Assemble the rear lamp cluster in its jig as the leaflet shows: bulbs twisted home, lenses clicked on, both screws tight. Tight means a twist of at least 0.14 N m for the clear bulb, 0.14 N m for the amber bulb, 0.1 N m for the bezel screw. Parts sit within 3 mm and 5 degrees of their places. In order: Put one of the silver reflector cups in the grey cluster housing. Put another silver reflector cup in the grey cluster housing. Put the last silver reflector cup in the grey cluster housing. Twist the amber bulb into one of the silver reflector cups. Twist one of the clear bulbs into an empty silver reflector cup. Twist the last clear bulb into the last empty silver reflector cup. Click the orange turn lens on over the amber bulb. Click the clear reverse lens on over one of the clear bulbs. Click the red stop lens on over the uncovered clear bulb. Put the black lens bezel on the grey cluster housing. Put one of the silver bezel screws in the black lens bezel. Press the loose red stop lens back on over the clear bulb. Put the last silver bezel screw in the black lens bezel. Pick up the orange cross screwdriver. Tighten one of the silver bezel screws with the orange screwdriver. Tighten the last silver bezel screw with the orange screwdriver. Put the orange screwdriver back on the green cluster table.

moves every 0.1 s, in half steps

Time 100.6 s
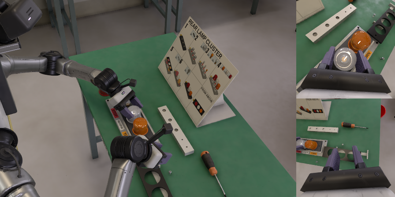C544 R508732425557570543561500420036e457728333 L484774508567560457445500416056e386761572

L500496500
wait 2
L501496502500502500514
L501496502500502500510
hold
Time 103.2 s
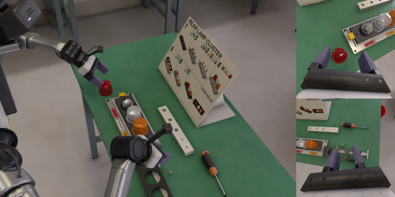C544 R508732426557570544561500420036e457728333 L447766555572569487482500402079e341743594

L475504531501492502500
L488504518
L495506508
hold
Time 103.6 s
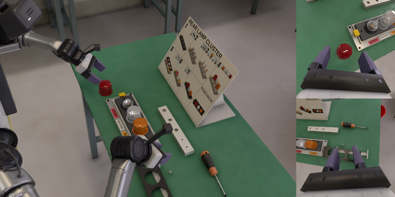C544 R508732425557570543561500420036e457728333 L444767558572569489485500401079e335739595

L500502500
hold
hold
L507510497501498502500
L516520496
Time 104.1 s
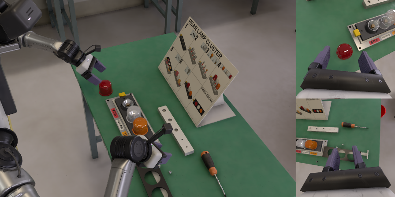C544 R508732426557570543561500420036e457728333 L445769558571570490485500401079e336740594

L526530494
L530536495500500500497
L525540497
L516538496500500500495
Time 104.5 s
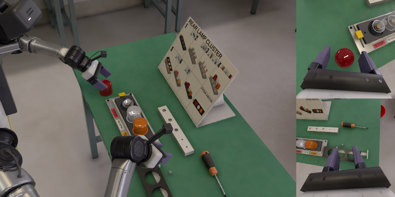C544 R508732425557570543561500420036e457728333 L450776557571570490485500401079e341746593

L506530498
L500522500500498500497
L501514502
L500508500
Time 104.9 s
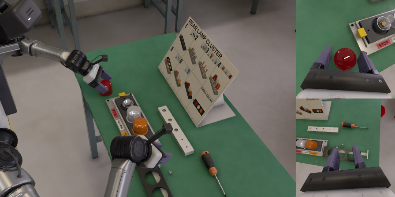C544 R508732426557570543561500420036e457728333 L451781557571570490486500401072e342749591

hold
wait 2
L500500500500500500472
hold
hold
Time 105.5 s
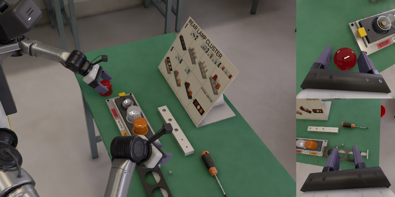C544 R508732426557570543561500420036e457728333 L451781557571570490486500401071e342749591

hold
hold
hold
hold
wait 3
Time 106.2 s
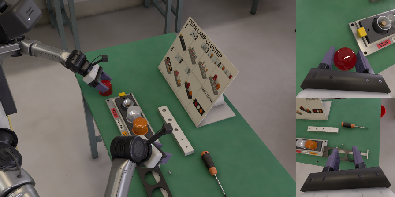C544 R508732426557570543561500420036e457728333 L451781557571570490486500401056e342749591

L500478500
L502452499500502500500
L506422493500504500500
L517410483500508500500e530470512
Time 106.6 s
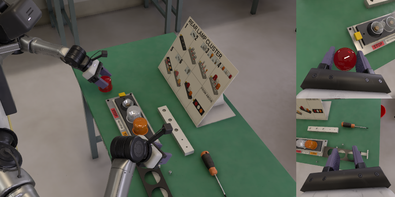C544 R508732425557570543561500420036e457728333 L451772556571570489485500401056e343746593

L537424456500518500500
L557450431500530500500
L570476415500536500500
L571490413499538498500
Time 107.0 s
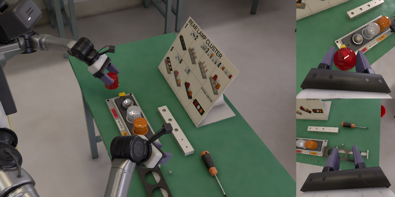C544 R508732426557570543561500420036e457728333 L462760544568570476467500406056e360746591

L571500411499538498500
L566508417500536500500
L550520436500528500500
L532528460500518500500
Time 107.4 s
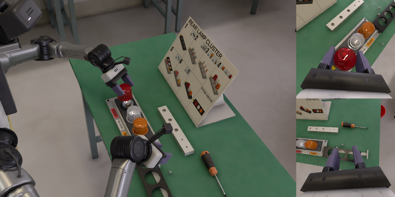C544 R508732425557570543561500420036e457728333 L475762527560570460444500417056e378750583

L512528482
L503524497
L500516500
L500510500
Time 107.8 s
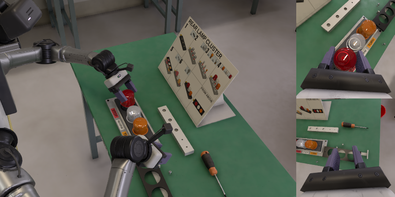C544 R508732426557570543561500420036e457728333 L477767525558570458441500419056e380753581

L500506500
hold
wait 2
L500500500
hold
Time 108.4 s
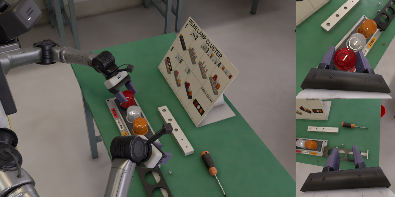C544 R508732425557570543561500420036e457728333 L477768524558570458441500419056e380753581

hold
L500502500
L501506502
L501510502
L501510502
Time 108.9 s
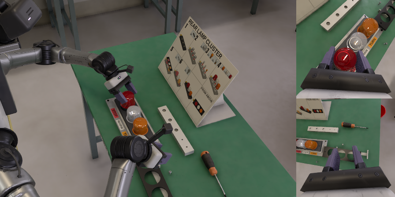C544 R508732425557570543561500420036e457728333 L477769525558570458441500419056e379754581

L500510500
L502510499
L502512499
L500512500
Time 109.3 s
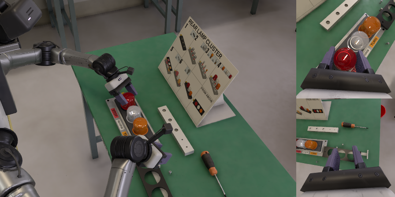C544 R508732425557570543561500420036e457728333 L477771525558570458441500419056e379754581

L498510501
L498510501
L500510500
L500510500
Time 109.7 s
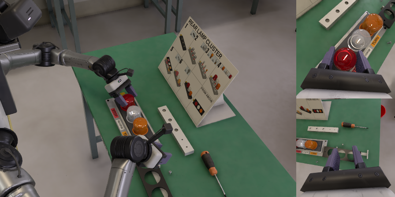C544 R508732426557570543561500420036e457728333 L477774525558570458441500419056e378755581

L500508500
L500510500
L500510500
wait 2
L500502500
L500498500
hold
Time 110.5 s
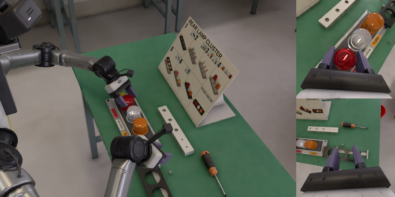C544 R508732425557570543561500420036e457728333 L477774525558570458441500419056e378756580

hold
hold
hold
L500498500500500500514
L500498500500500500510
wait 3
